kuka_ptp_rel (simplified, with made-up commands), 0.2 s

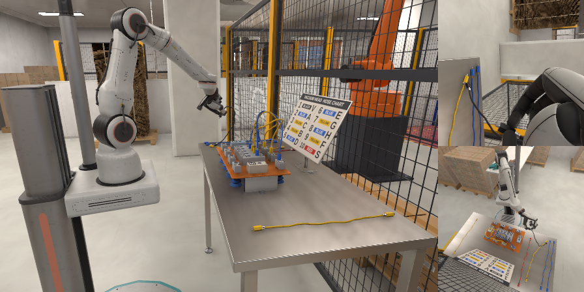R joints -29 9 115 -86 -32 24, 592 401 1132, 70 22 -68, -27 96 3, 0, tips 25 52 155, 26 79 157, 9 64 89, -15 61 79, -32 59 72. Torso joints 588. Base. Camera 123 -957 1368, 30 91 -28, 95 -32 -1

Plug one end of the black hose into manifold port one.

PTP_REL {A1 3.74, A2 0.33, A3 3.33, A4 11.63, A5 1.75, A6 -13.38}
